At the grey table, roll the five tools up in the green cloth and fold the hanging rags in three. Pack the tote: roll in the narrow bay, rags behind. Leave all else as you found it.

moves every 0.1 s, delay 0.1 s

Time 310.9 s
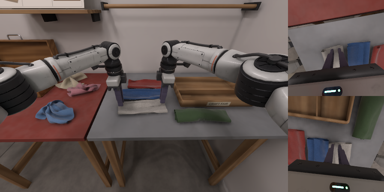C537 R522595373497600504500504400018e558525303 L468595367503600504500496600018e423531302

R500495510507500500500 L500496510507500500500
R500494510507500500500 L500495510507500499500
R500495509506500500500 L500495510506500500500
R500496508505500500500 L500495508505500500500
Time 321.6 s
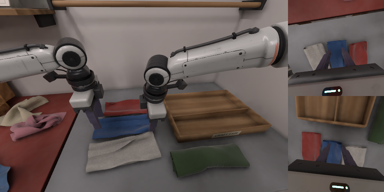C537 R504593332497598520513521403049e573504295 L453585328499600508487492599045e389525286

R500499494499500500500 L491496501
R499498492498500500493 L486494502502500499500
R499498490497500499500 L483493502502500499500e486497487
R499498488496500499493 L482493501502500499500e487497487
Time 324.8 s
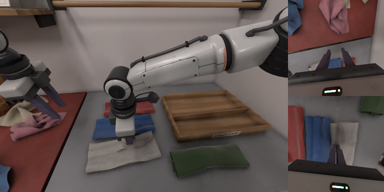C537 R483598314499600508513508401004e554506297 L418574330504598518487483598045e369527262

R489500497
R487500496
R487500496
R488500497
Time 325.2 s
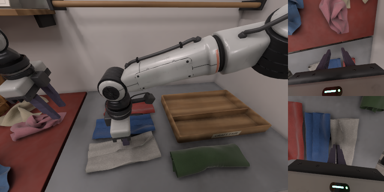C537 R480598313499600507513508401004e551507297 L418574330504598518487483598045e369527262

R488500497
R487499497
R487500497
R487500498
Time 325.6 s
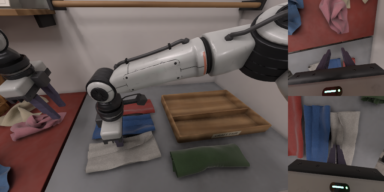C537 R474598312499600508513508401004e546508297 L418574330504598518487483598045e369527262

R487500498
R487500498e487500497
R488500498
R488500498
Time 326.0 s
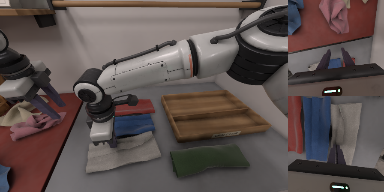C537 R469598311499600507513507401004e540508296 L418574330504598518487483598045e369527262

R487500498
R487501498
R487500498
R487500498
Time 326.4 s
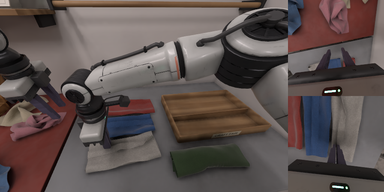C537 R463598310499600507513507401004e535510295 L418574330504598518487483598045e369527262

R488500499
R493500499
hold
R500500500
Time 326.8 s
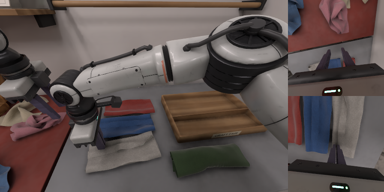C537 R458598309499600507513508401004e531511294 L418574330504598518487483598045e369527262

hold
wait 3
R502496501501500500507
R505491501502500500519
R509487502503500500500
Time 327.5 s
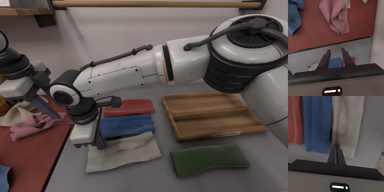C537 R459597310499600509513509401005e532510294 L418574330504598518487483598045e369527262

R513486503504500501520
R516489504504500501500
R518492504504500500511
R519495505504500500500
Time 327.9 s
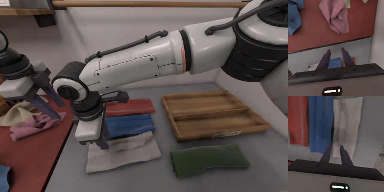C537 R464592311498599514513514402034e538505294 L418574330504598518487483598045e369527262

R520496505504500500508
R521497505503500500500
R520497504502500500505
R520498504502500500500
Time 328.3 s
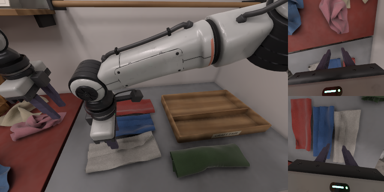C537 R473590313497598520513520403053e546502294 L418574330504598518487483598045e369527262

R520499504
R520500504501500500500e518495499
R521500503e518495498
R521500502e519497498
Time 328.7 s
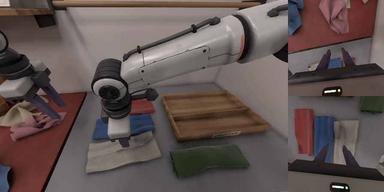C537 R481590315497598522513522403058e555500294 L418574330504598518487483598045e369527262

R521500503e519499499
R520500503e519499499
R520501502e518499498
R520501502e518499497
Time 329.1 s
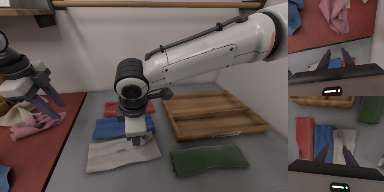C537 R492590316497597522513522403058e565499293 L418574330504598518487483598045e369527262

R520502502
R520504503
R518507503
R513510503
